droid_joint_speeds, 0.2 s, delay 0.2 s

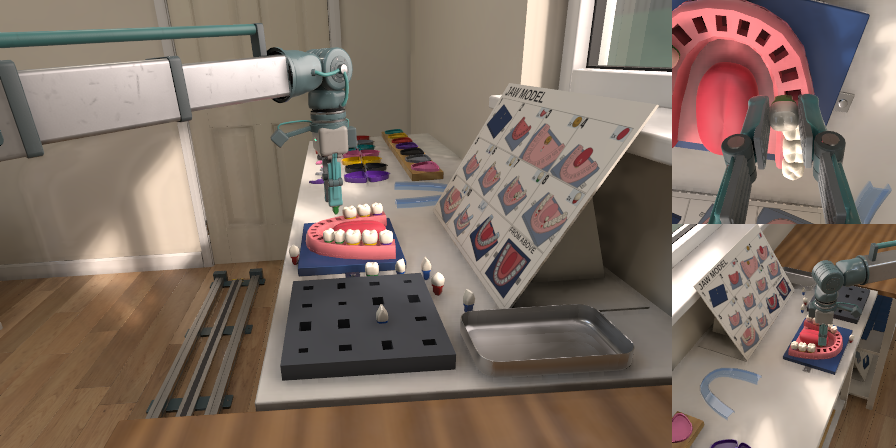R joints 47 91 154 154 0 -91 29, 570 -563 89, 0 1 -100, 97 24 0, 19. Torso joints 610. Base. Camera -227 -573 338, 93 1 -36, -1 -100 -6

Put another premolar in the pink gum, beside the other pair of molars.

[0.00, 0.00, 0.000, 0.000, 0.00, 0.00, 0.00, 1.00, 0.000, 0.000, 0.000, 0.00]
